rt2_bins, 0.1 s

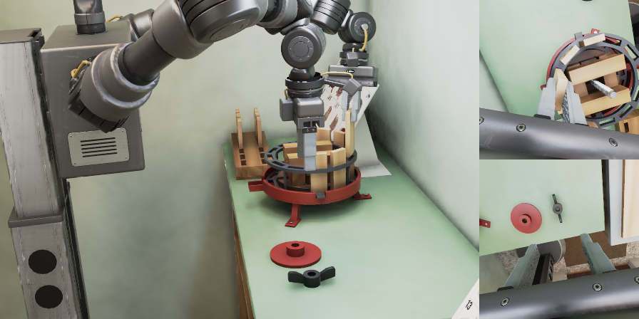R 430 -359 271, 0 0 -100, -8 -100 0, 60. L 627 -28 240, -14 -20 -97, -82 58 0, 11. Base. Camera 141 -1444 676, 14 93 -34, 98 -17 -6

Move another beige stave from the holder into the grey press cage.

0 128 128 128 128 128 128 116 127 128 126 126 128 128 255 128 128 128
